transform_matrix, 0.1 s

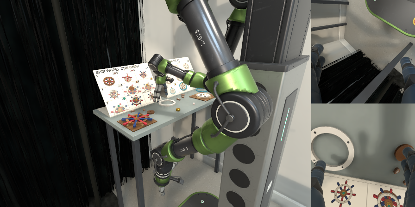R 503 -140 877, 1 2 -100, -34 94 2, 126, tips 0 -75 146, 12 74 147, -12 74 147. L 177 138 618, 34 -60 -72, -17 71 -68, 126, tips 0 75 145, 12 -74 147, -12 -74 147. Base. Camera -269 586 1225, 71 -62 -35, -67 -74 -4
right matrix: -0.940 -0.341 0.011 0.503 -0.340 0.940 0.022 -0.140 -0.018 0.017 -1.000 0.877; gripper: 0.126; thumb: 0.000 -0.075 0.146; index: 0.012 0.074 0.147; middle: -0.012 0.074 0.147
left matrix: -0.924 -0.174 0.342 0.177 -0.357 0.713 -0.603 0.138 -0.138 -0.679 -0.721 0.618; gripper: 0.126; thumb: 0.000 0.075 0.145; index: 0.012 -0.074 0.147; middle: -0.012 -0.074 0.147
base: 0.000 0.000 0.000

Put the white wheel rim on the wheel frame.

right matrix: -0.999 -0.044 0.006 0.525 -0.044 0.999 0.003 -0.200 -0.006 0.002 -1.000 0.856
left matrix: -0.924 -0.174 0.341 0.177 -0.357 0.713 -0.603 0.138 -0.138 -0.679 -0.721 0.618
